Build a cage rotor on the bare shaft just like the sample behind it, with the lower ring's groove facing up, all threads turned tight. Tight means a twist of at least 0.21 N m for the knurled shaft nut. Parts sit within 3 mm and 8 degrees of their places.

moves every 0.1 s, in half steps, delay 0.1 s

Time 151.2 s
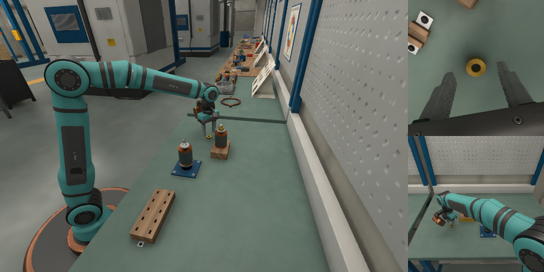C532 R502631468500600500417500444053

R498536499
R498536499
R497526501
hold
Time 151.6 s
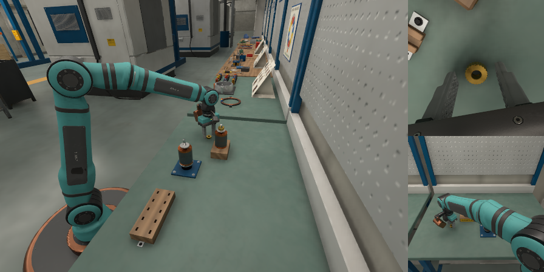C532 R503637468500600500417500444048

hold
hold
hold
R497496498500500500471
hold
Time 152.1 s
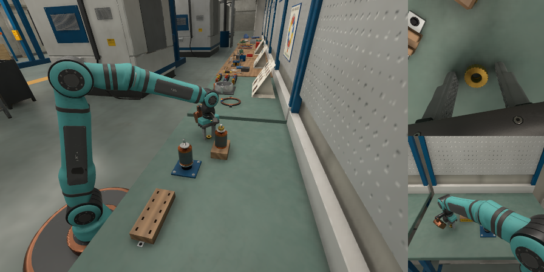C532 R502638468500600500417500444048

hold
hold
R498478499
R498444496
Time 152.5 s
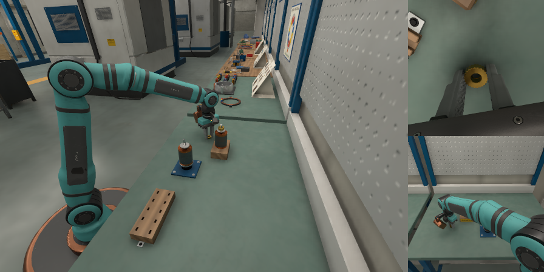C532 R502638468500600500417500444027

R492406483501494498500
R482378463501486498500
R469374435500476500500
R458386408500468500500
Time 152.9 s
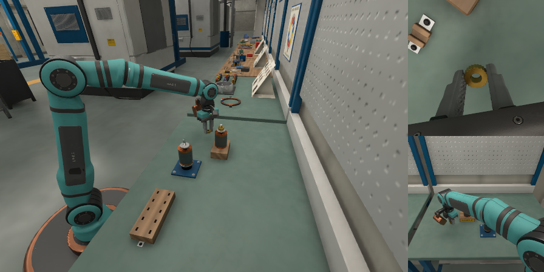C532 R501625465500600500420501441027

R451406384499460502500
R445424370500454500500
R440436362499450501500
R438442358497450500500
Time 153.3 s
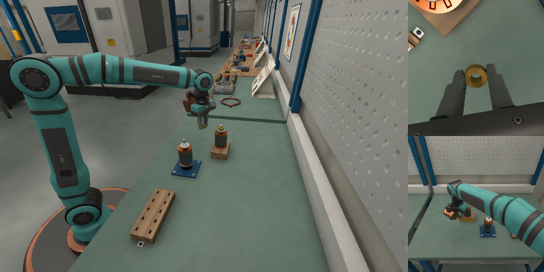C532 R494611448500600501434501425027

R438444357497450500500
R438444357497450500500
R438444360500450500500
R439446361498450501500
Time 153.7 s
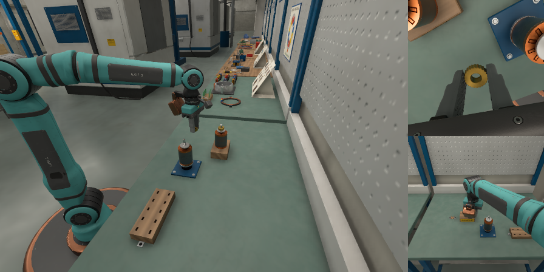C532 R485602426500600501457501410027

R446460377498456501500
R457486405498466501500
R474506439498478501500
R486512468
